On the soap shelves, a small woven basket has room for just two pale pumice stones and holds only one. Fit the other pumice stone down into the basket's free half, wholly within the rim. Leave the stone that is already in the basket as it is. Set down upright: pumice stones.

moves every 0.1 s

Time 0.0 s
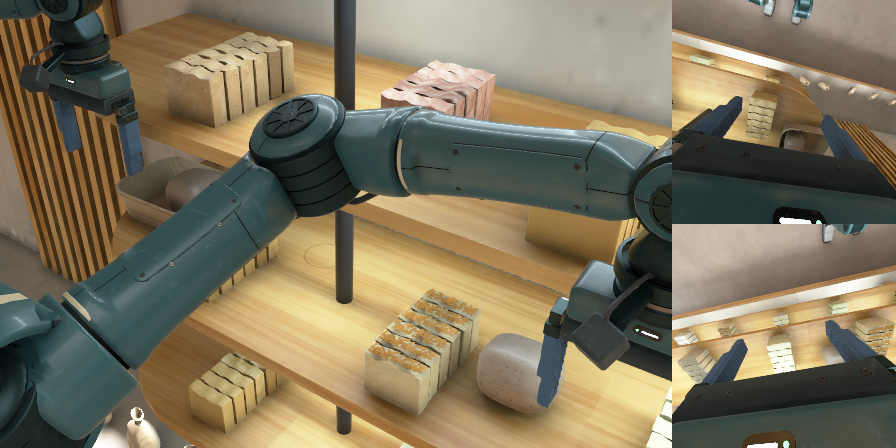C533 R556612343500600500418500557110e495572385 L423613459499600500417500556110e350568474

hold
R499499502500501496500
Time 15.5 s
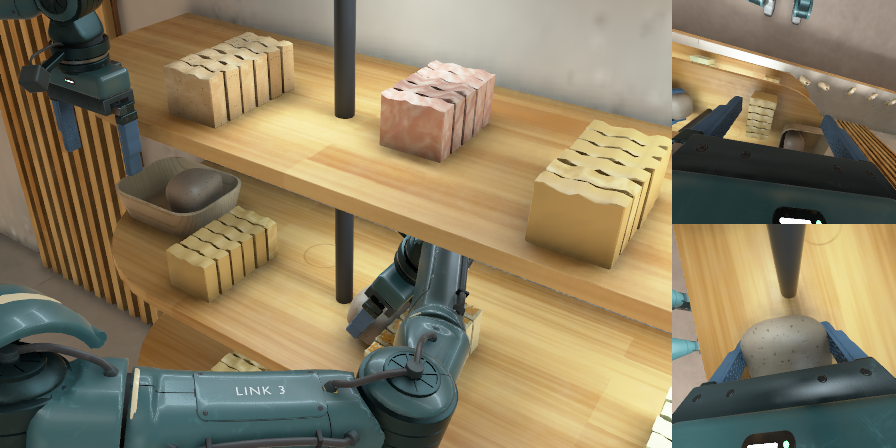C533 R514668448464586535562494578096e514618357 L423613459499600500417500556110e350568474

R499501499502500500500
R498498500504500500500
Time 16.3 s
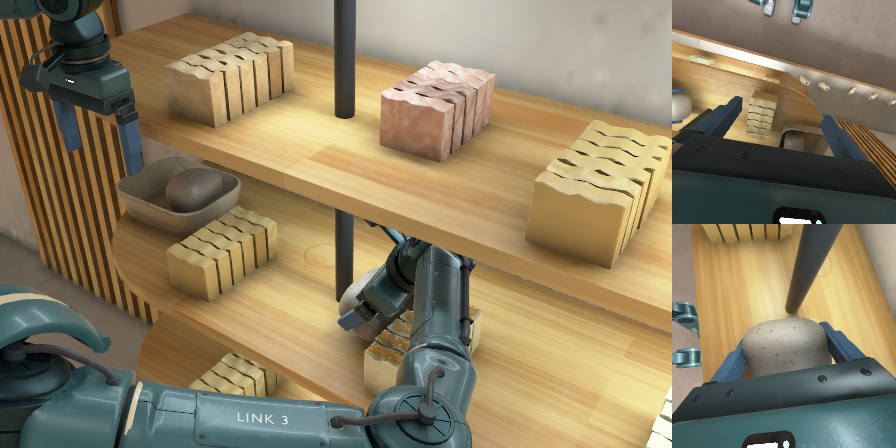C533 R510662448463576553558474577094e515620345 L423613459499600500417500556110e350568474

R493491499511497496500
R495494499508497496500
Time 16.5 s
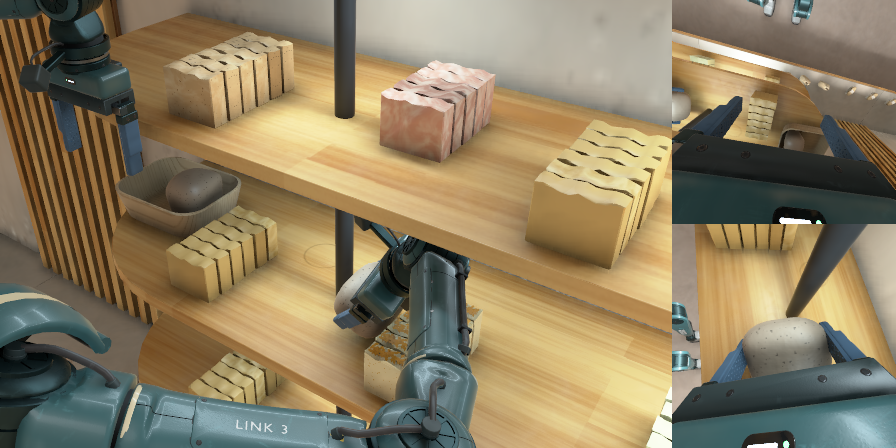C533 R508660448464572559556466576094e515620342 L423613459499600500417500556110e350568474

R498497499505498498500
hold
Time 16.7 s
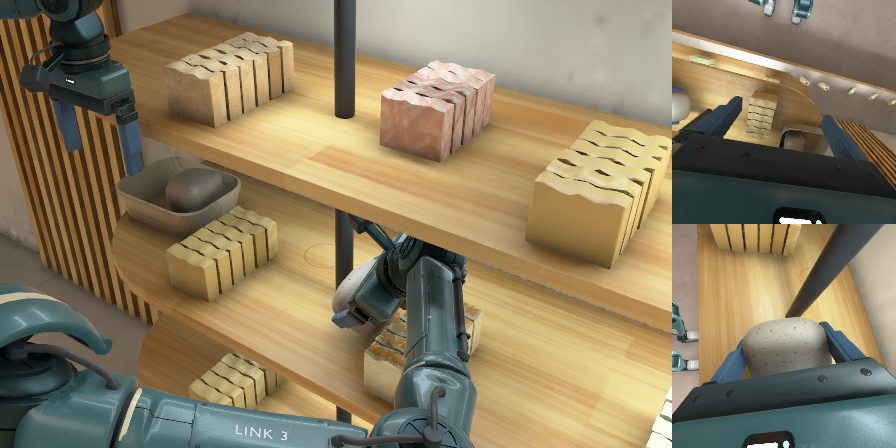C533 R508659448464570561554462575094e515620340 L423613459499600500417500556110e350568474

hold
hold
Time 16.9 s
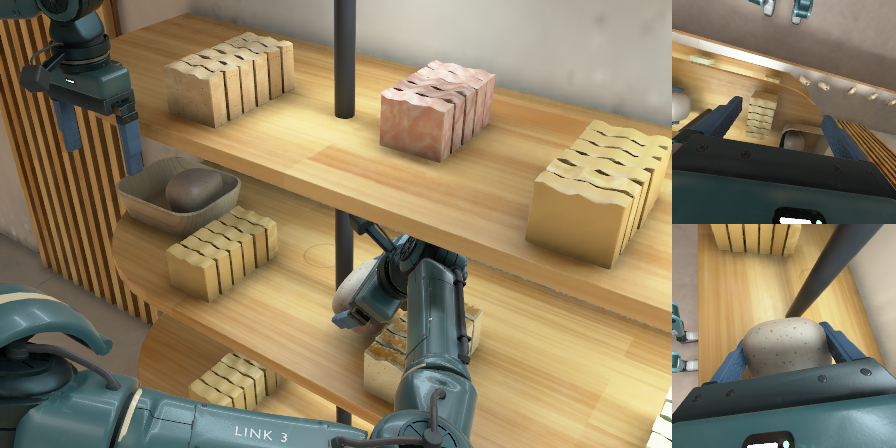C533 R508659448464570562554462575094e515620340 L423613459499600500417500556110e350568474

R497499499503498494505
R494498499506495487500
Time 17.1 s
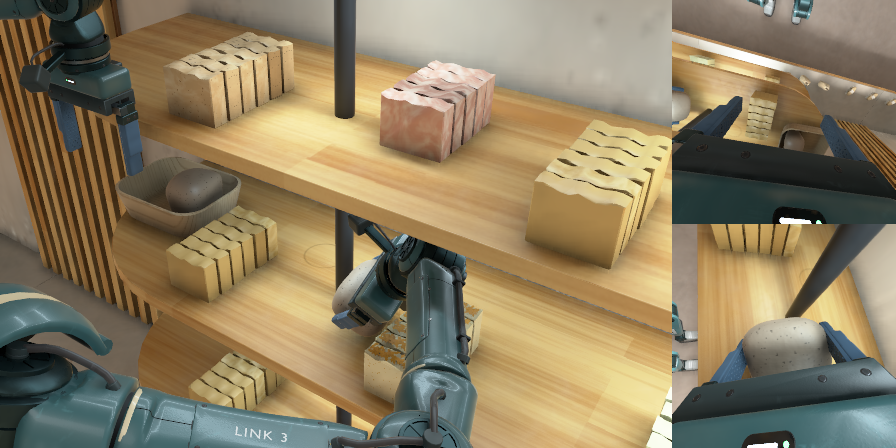C533 R507659447465570562552459575094e515620339 L424613459499600500417500556110e350568474

R492497498509493482500
R490496497511492479500
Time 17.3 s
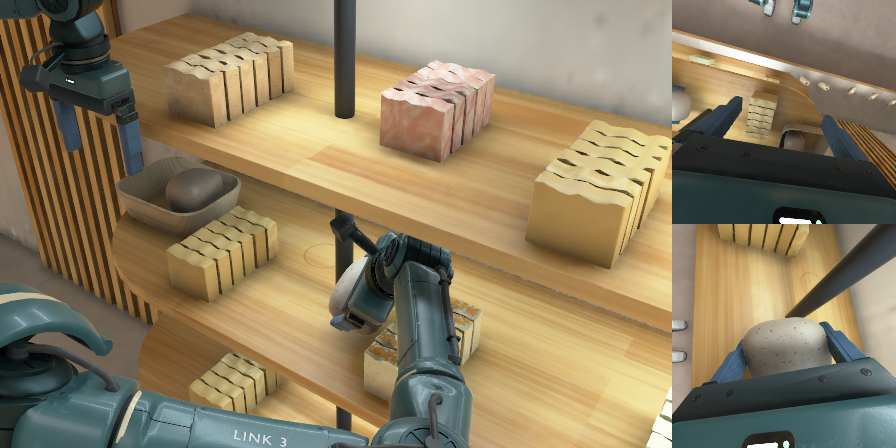C533 R506658447471570565542448574094e515620337 L423613459499600500417500556110e350568474

R491496496511491476500
R492497497509490475500
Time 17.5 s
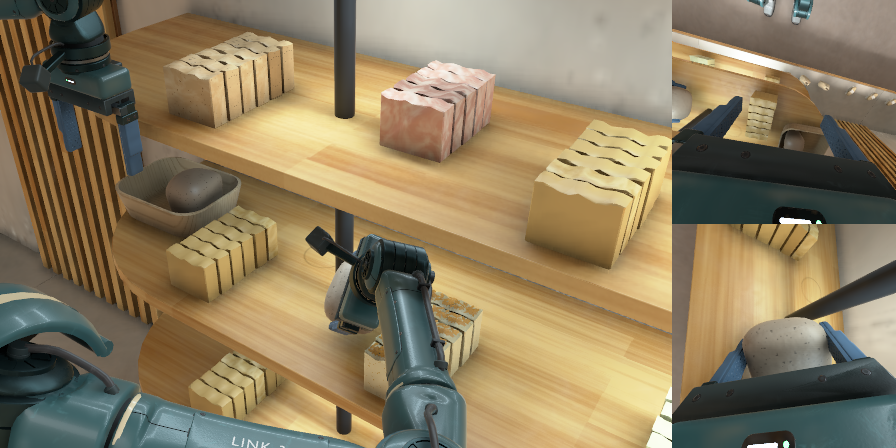C533 R504658446479568570527435571094e515619333 L423613459499600500417500556110e350568474

R492498499508489475500
R492500500507489475500
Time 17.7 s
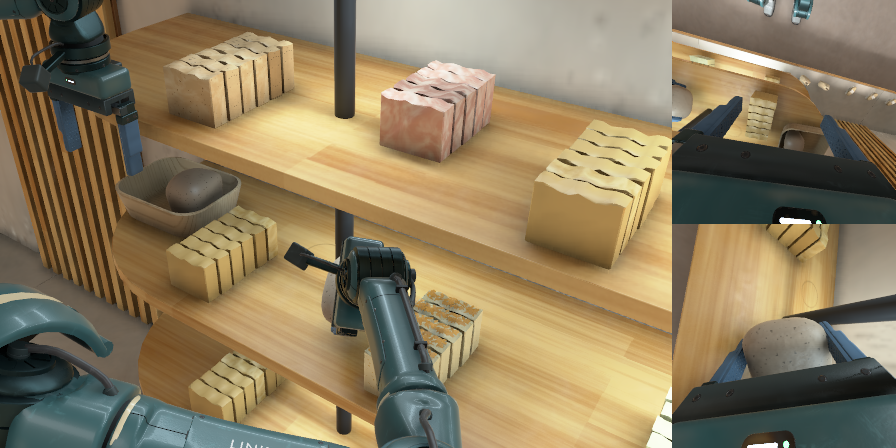C533 R502657446486567573508428568094e515618331 L423613459499600500417500556110e350568474

R492501501506490475500
R493501501506491475500
